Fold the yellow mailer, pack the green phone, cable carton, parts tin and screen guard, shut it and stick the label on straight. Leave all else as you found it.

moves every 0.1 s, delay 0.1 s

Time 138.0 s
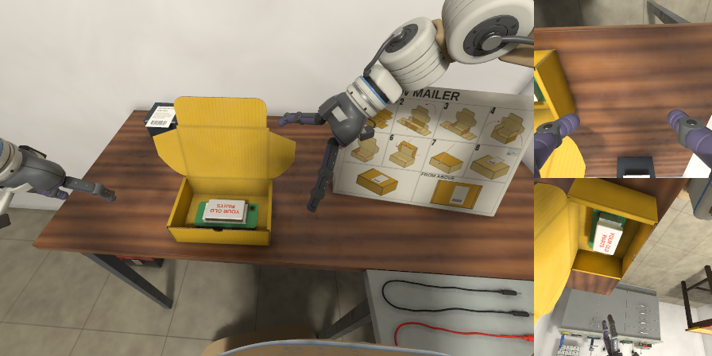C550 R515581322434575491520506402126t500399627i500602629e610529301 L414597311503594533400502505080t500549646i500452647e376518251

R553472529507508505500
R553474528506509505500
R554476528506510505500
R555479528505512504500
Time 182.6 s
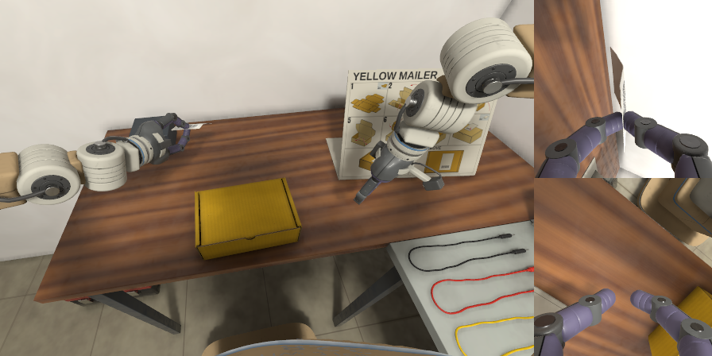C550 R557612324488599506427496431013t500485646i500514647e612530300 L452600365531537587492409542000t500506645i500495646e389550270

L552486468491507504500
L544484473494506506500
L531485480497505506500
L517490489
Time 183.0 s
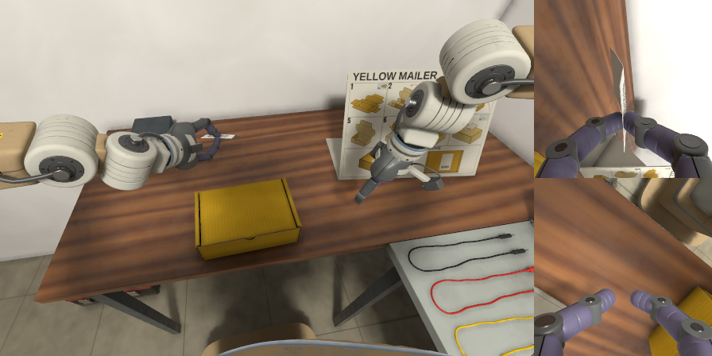C550 R557613324488599506427496431013t500485646i500514647e612530300 L473596353536549579501415552000t500506645i500495646e397542276

L505495495
hold
hold
L499499499 B499500500
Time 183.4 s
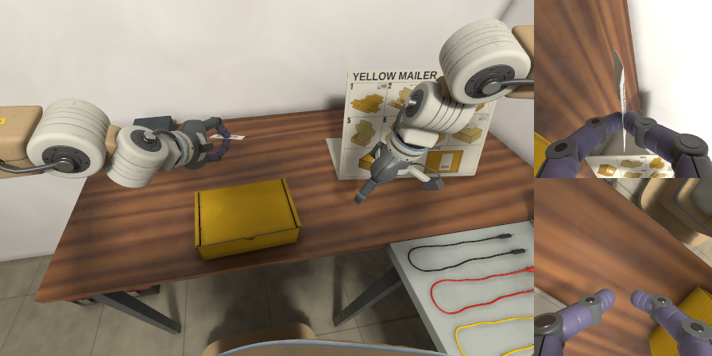C550 R557613324488599506427496431013t500485646i500514647e612530300 L478594350537551578505416553000t500506645i500496646e400540278

B495495508
B488486524
B480476541
B473468554
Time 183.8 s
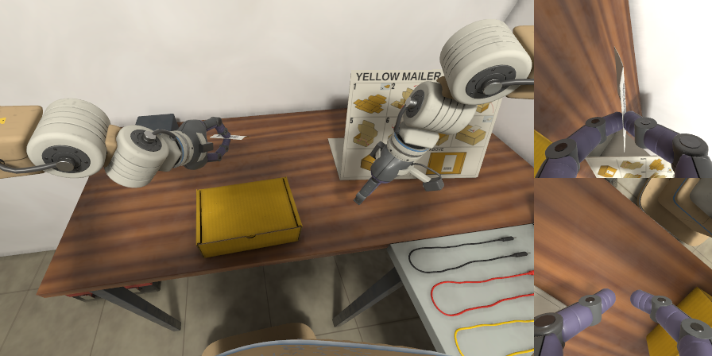C550 R557613324488599506427496431013t500485646i500514647e613530299 L478594350537551578504416554000t500506645i500496646e401540277

B467462565
B465459570
B466460568
B470464561
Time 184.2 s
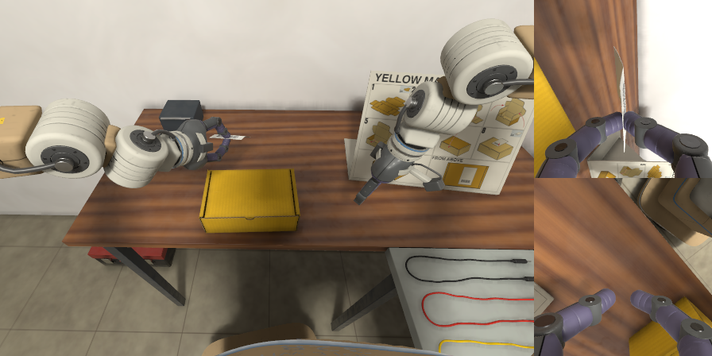C550 R557612324488599506428496431013t500485646i500514647e612530300 L478594350537551578505416553000t500506645i500496646e400540278

B476471549
B482479536
B491490518
L497499499500500500500
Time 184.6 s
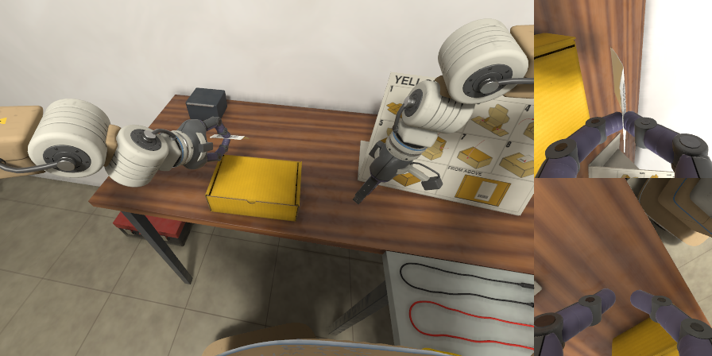C550 R556613325488599506427495431013t500485646i500514647e611530301 L477594350537551578505416553000t500506645i500496646e399540278

hold
hold
hold
hold
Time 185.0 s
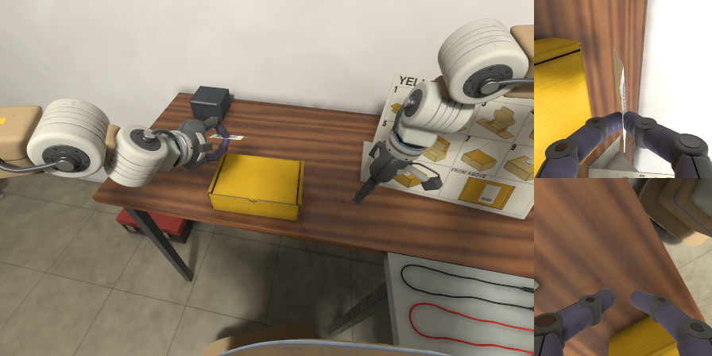C550 R557613324488599506428496431013t500485646i500514647e612530300 L477594350537551578505416554000t500506645i500496646e400540278

hold
hold
R484494513504490505500 L516502492501500499500
R470489528507479511500 L533506486502500499500
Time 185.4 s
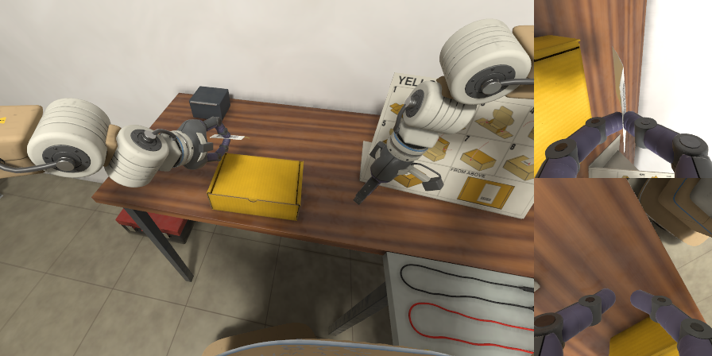C550 R557613324488599506428496431013t500485646i500514647e612530300 L478594350537551578505416554000t500506645i500496646e400540278

R467487535509474514500 L542510484502500501500
R471488535510474515500 L541510486500500503500
R474487534512475516500 L535507487499501502500
R477487532512476515500 L526504489499502501500
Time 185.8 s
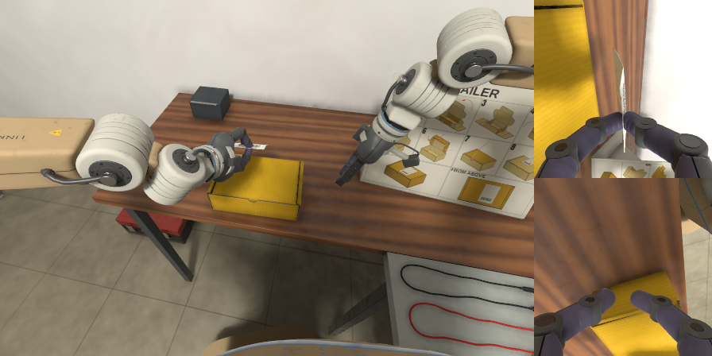C550 R544609337469594509454494411013t500485646i500514647e610531301 L493598345536551578506415552000t500506645i500496646e412544283

R481487524511479512500 L512502493
R484489516508484509500
R490493508505491505500 L499498498
hold
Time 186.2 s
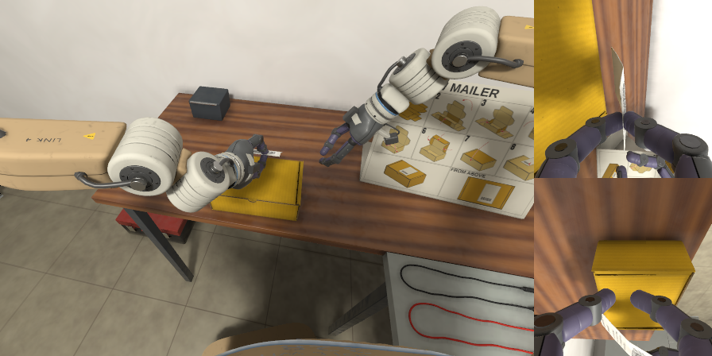C550 R535604348450586509483501401013t500485646i500514647e609534302 L499600342537552577508415553000t500506645i500496646e418545284

hold
hold
L500504502
R499498499 L500510504
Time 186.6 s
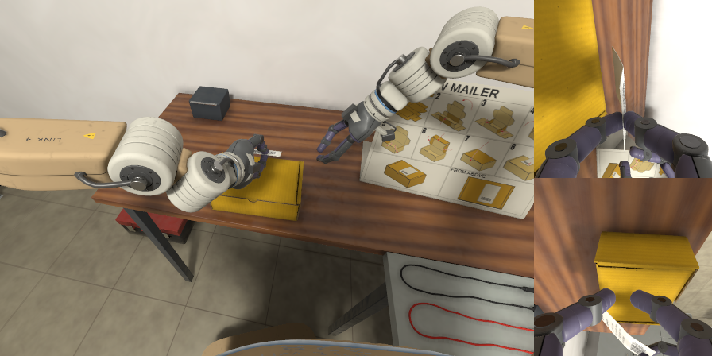C550 R535604349448585509486502401013t500485646i500514647e609534303 L500599342537552577508415553000t500506645i500496646e418545285

L499513500
R497499499 L498512494
R486502501 L497512490
R474506503e477502513 L498511488
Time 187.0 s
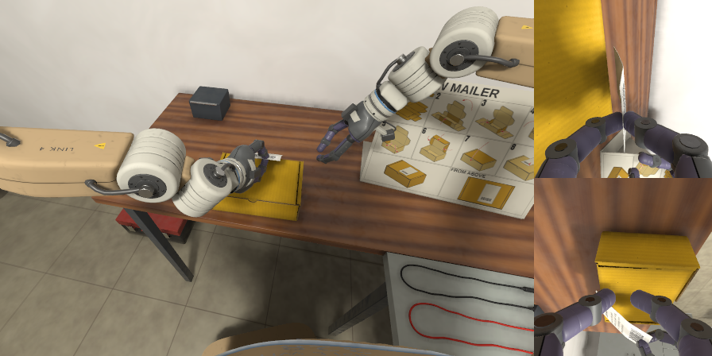C550 R534604349448585509486502401013t500485646i500514647e609534303 L500605343537552577508416553000t500506645i500496646e418548284

R466509505e473501515 L497512488
R466508505e472504514 L497512490e500504500
R467508505e470506513 L498513490
R468508505 L499512491
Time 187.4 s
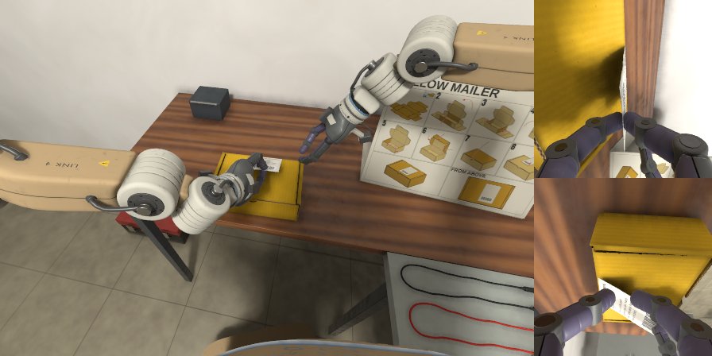C550 R522607351448585509486502401013t500485646i500514647e599535308 L499610339537552577508416553000t500506645i500496646e418550284

R467510505 L499514492
R468510505 L499512494
R472516503 L499507495
R478521501 L499502497
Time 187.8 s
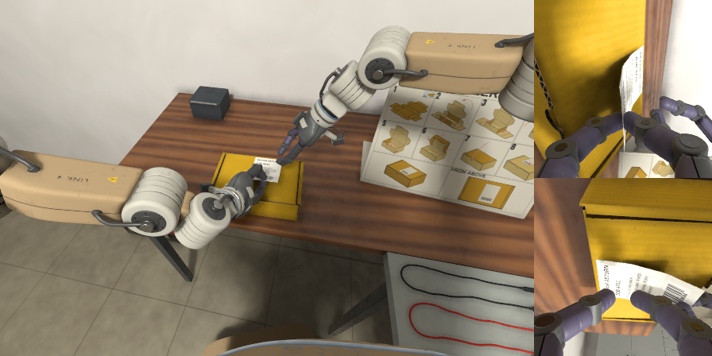C550 R509612354448585509486502401013t500485646i500514647e586538312 L499616336537552577508416553000t500506645i500496646e419553284

R487519500
R495515499
R500512498 Li500528483
R502513498i500502501
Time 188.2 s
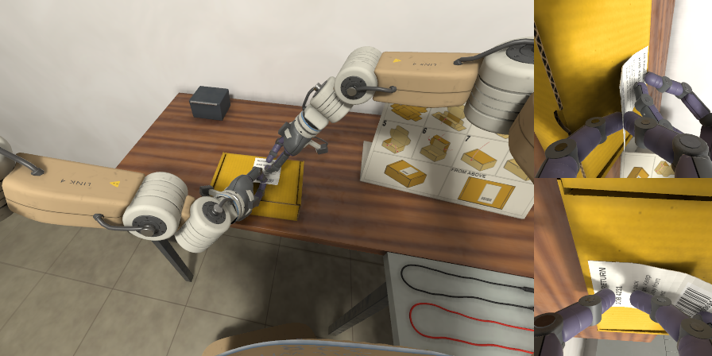C550 R503619355448585509486502401011t500485646i500513646e580543313 L499617336537552577508415553000t500506645i500495646e419553284

R502513497
Ri500503501 Lt500485492i500522488
Rt500498502i500503502 L499498499t500495498i500508497
Rt500500501i500498500 L499497499t500501500i500499500
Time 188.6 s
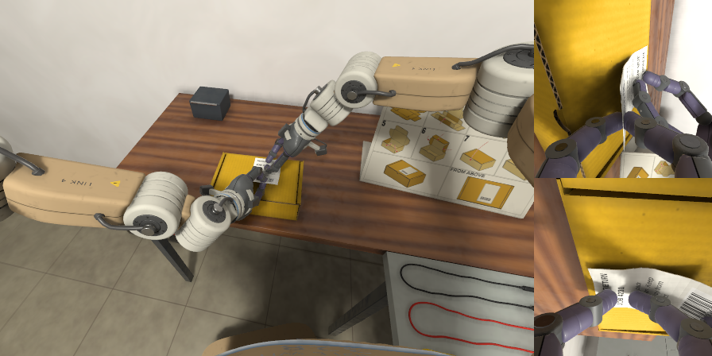C550 R503620356447584511486504401009t500487645i500513645e581544314 L499617336537552577508415553000t500506645i500495646e419553285

Rt500502500i500494499 L499496499t500503500i500497500
Ri500494498 L500496499t500505500i500495500
L500496498t500508500i500491500
L500497497499500500500t500505500i500492499
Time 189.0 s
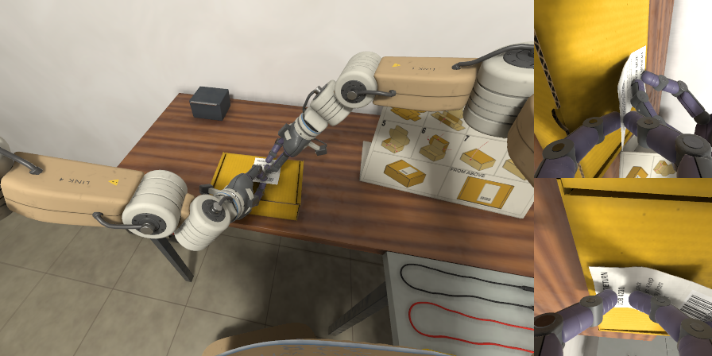C550 R503620356447584511486504401009t500487644i500513645e581544314 L499616336537552577508415553001t500509645i500492647e419553285

L499498494496500500500t500506500i500489498
Rt500502500 L499498490492500501500i500491498
Ri500496499 L498498486490501501500i500493498
Rt500499502i500496500 L497499485489501502500
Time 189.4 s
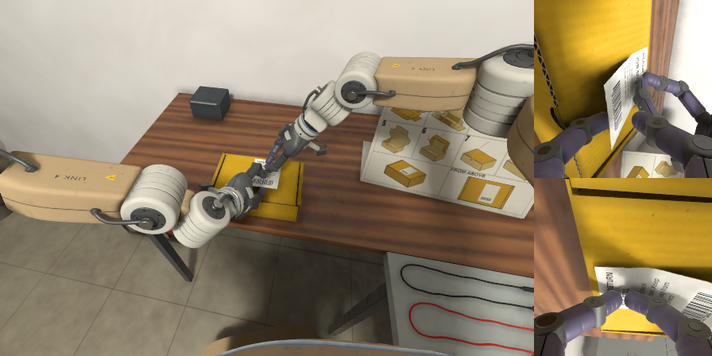C550 R503620356447584511486504401000t500492642i500508643e581544314 L499616335536556575508418557020t500517646i500481647e418553284

Rt500498502i500495500 L494498483489500502500
Rt500498502i500494499 L491496481491500502500i500498499
Ri500493499 L484494479494500501500t500501500
Rt500496502i500497500 L477491479i500501500
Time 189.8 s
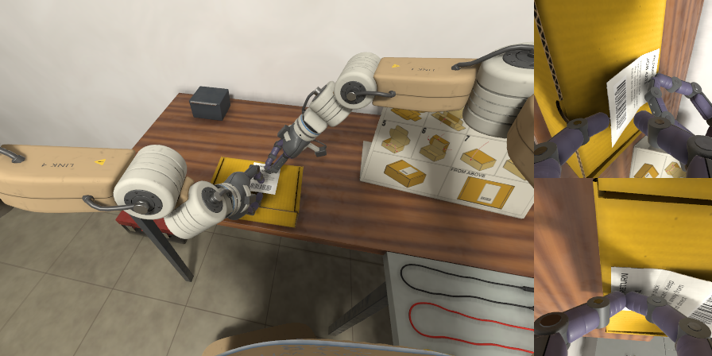C550 R502620355447584510486503401000t500495641i500508643e580544314 L497616330536566566510427567022t500518646i500479646e417552284

Rt500495503i500500501 L474491480i500503501
Rt500494503i500502502 L474490480i500504501
Rt500493504i500503503 L474490480
Ri500504503 L476491482e480488493
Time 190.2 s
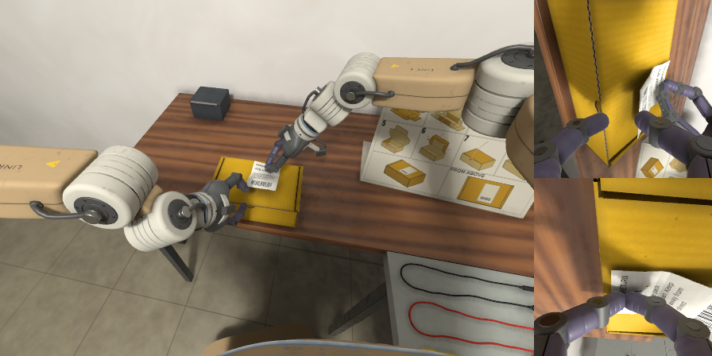C550 R503620356447584510486503401000t500495641i500507643e580544314 L488613322536567565510428569022t500519646i500480646e409550282

Rt500492504 L485494488
Ri500505503 L494497495
hold
hold
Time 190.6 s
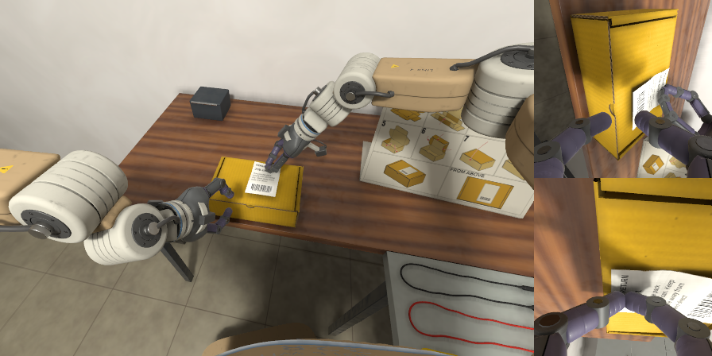C550 R503620356447584510486503401000t500495641i500507643e580544315 L481610316535567565510428569020t500519646i500482647e403547281

Rt500491504
Rt500492504i500504503
Rt500493504i500503503 L501499500
hold
hold
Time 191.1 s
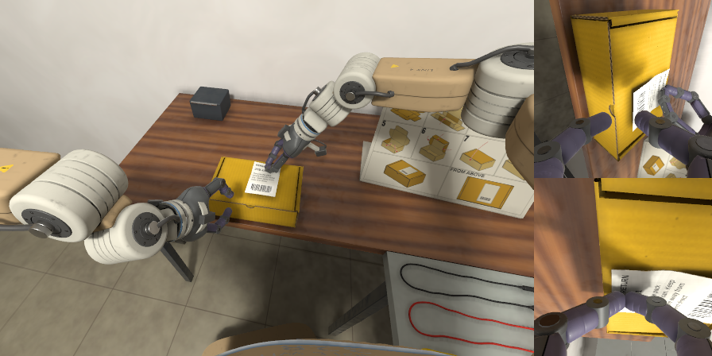C550 R503620356447584510486503401000t500495641i500508643e580544315 L481610317535568565510428569020t500519646i500482647e403547281

L501499499
hold
Rt500492504i500504503
R503507499 L489494501497501503500t500512500i500487500
R503501499t500490504i500506503 L467486504493501507500t500524500i500476500
R503495499t500489505i500508504 L451478506489501510500t500528500i500472500
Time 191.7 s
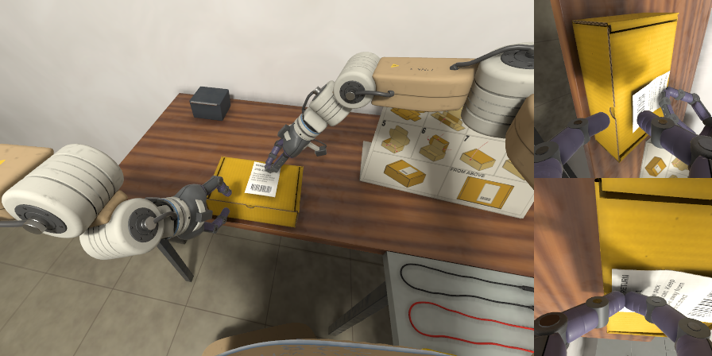C550 R503620356447584510486503401000t500494642i500508643e580544314 L477609317534570563512431571031t500525646i500477647e403545280

R502490498t500490504i500509503 L446473503488500511500t500519500
R500489492500501500500t500493502i500508502 L446470500488500512500
R496493481i500503500 L448469498489500511500
R493498472500501500500t500499500i500501500 L449467498489498510500e483468477
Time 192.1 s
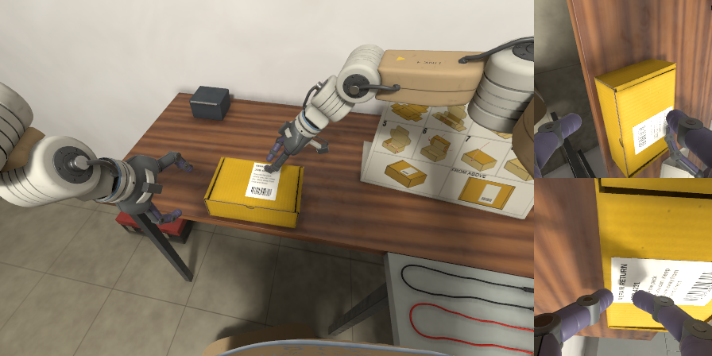C550 R503617353448585510485502401018t500482646i500517647e582542313 L455599317522584550522446581078t500548646i500453647e391531271

R492501470 L450466496490497509500e488462475
R494505476 L449465495491496508500e491459472
R498511487 L450465493491495507500e494462471
R501512496 L456469492492494506500e498467474
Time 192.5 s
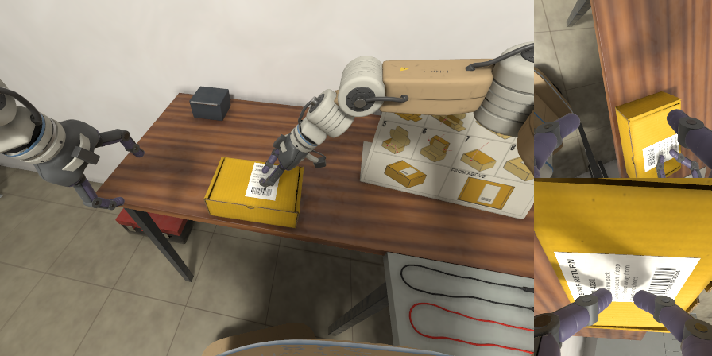C550 R500619343448585510484503401018t500482646i500517646e584543313 L434586316511591539524459588079t500548646i500452647e384517260

L464474492494494505500e501473479
L477483495496495503500e502484488
L489492498
R501502498
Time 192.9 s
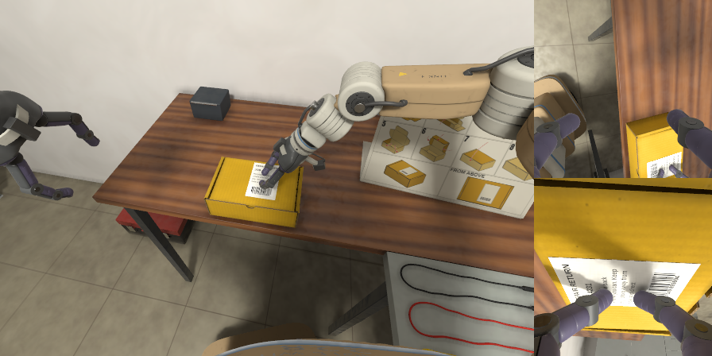C550 R500620344447584511484503401018t500483646i500517646e585544314 L421577313504594533519467592079t500548646i500452647e383506251

R500494498
R498490489t500502500i500496499
R495493473t500501500i500500501
R497503470i500501500 L501498497
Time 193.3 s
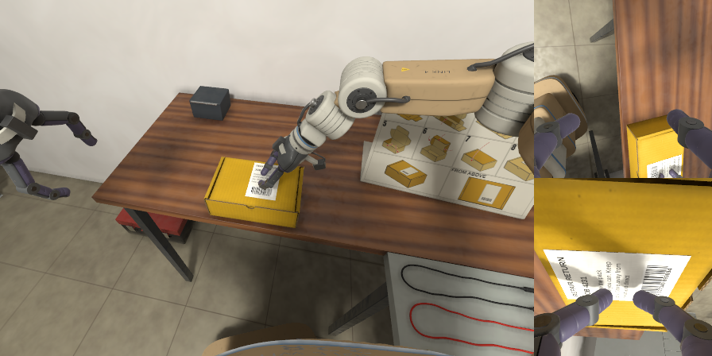C550 R500618340448585510484502401016t500483646i500516646e585543313 L421577313503595532519468593079t500548646i500452647e384505250

R499511481t500499500i500502500
R501512494i500501500e499506500
Re499503500
hold
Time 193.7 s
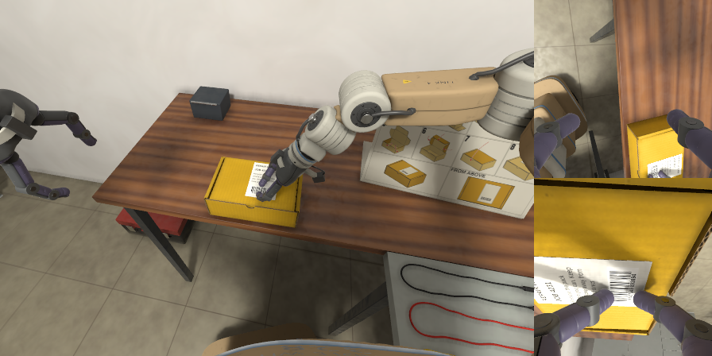C550 R499620335447584511484503401017t500484645i500517646e586544313 L421577313503594533519467593079t500548646i500452647e383505250

Rt500498501
R501501499
R501493499t500498502
R512485502501501498500t500483501i500515501
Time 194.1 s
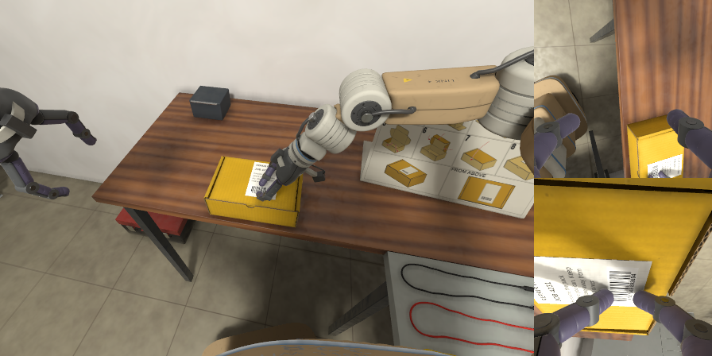C550 R499620335448585510485502401017t500483645i500517646e586544313 L421577313503594533519467593079t500548646i500452647e384505250

R532478505504501495500t500472500i500526500
R549480507506501491500t500471499i500529500e528475491
R557485505506502489500t500482499
R560491504505503488500t500493500
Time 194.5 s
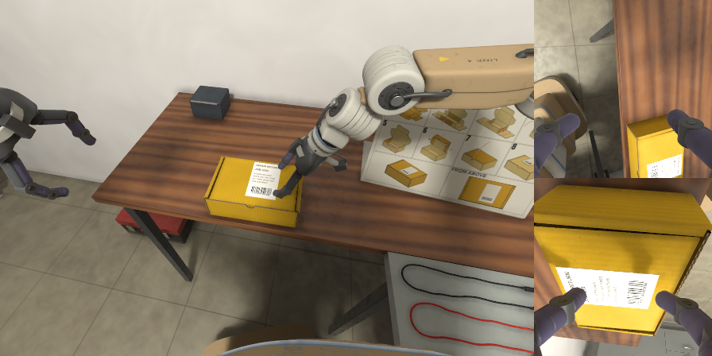C550 R513613337455588516483510402070t500455646i500541647e593537311 L421577313503594533519467593079t500548646i500452647e383505250

R560496503504504487500
R559498502504505486500
R558499501504506487500
R553499500503506489500
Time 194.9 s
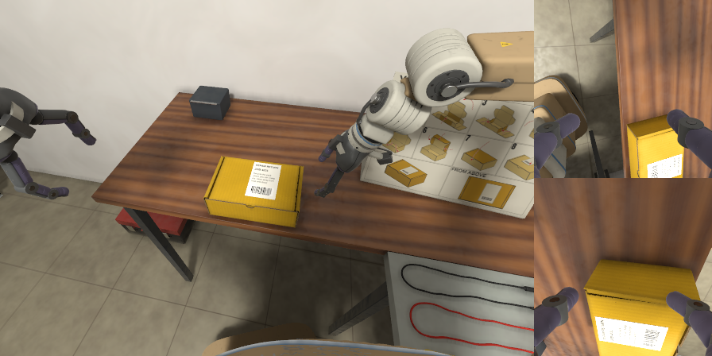C550 R537611339472593525480520404080t500451646i500548647e604532305 L421577313503595533519467593079t500548646i500452647e383505250

R543499499502505491500e515494490
R529499499502504493500
R513499499
hold
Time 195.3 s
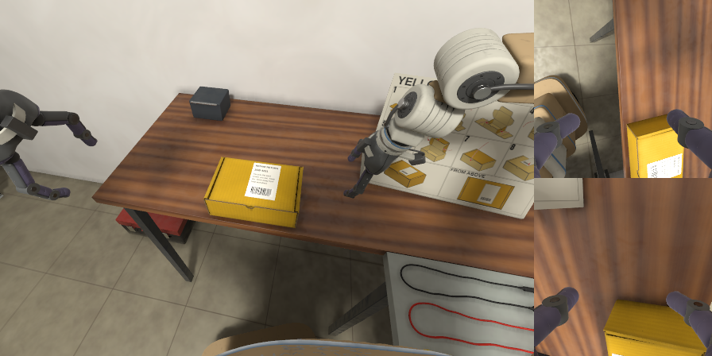C550 R553612339484594529476525406080t500451646i500548647e612531301 L421577313503595532519467593079t500548646i500452647e383505250

hold
hold
hold
hold
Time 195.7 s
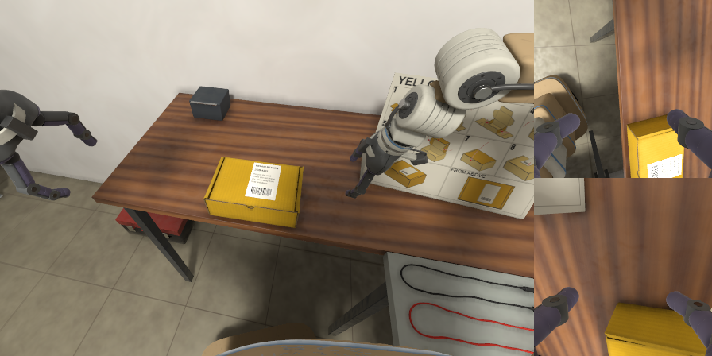C550 R553612339484594529476525406080t500451646i500548647e612530300 L421577313503595533519467593079t500548646i500452647e383505250

L500498498
hold
hold
hold
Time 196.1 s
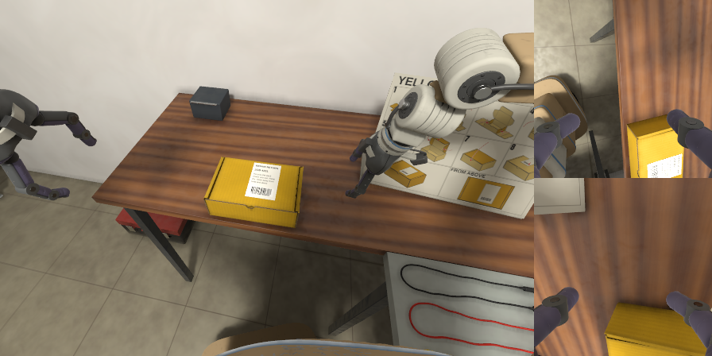C550 R553612339484594529476525406080t500451646i500548647e612530300 L421577313503594533519467593079t500548646i500452647e383505250

hold
hold
hold
hold
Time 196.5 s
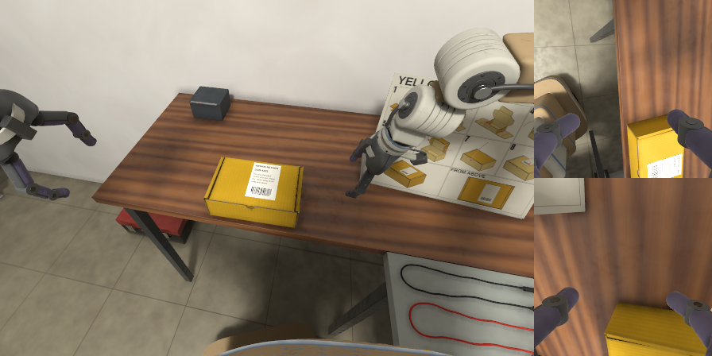C550 R553612339484594529476525406080t500451646i500548647e612530300 L421577313503594533519467593079t500548646i500452647e383505250

done
